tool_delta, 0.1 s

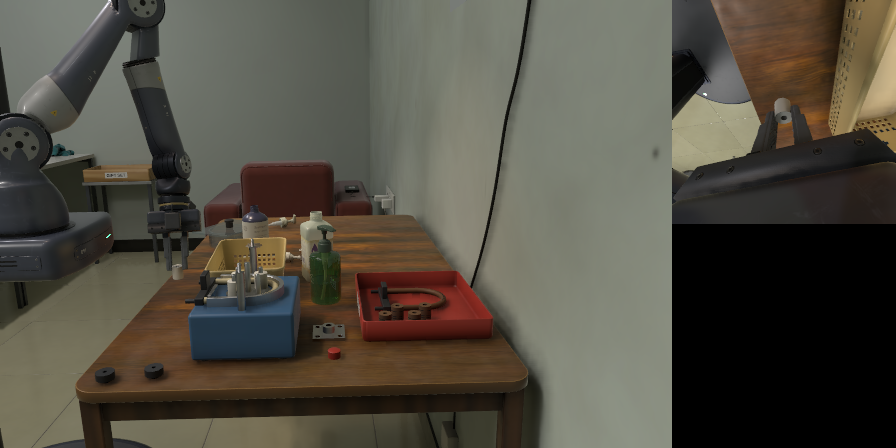R -361 349 1130, 5 96 -29, 98 0 18, 22. Base. Camera 414, 0 23 97, 100 2 0

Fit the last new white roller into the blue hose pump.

R457515461508500526479
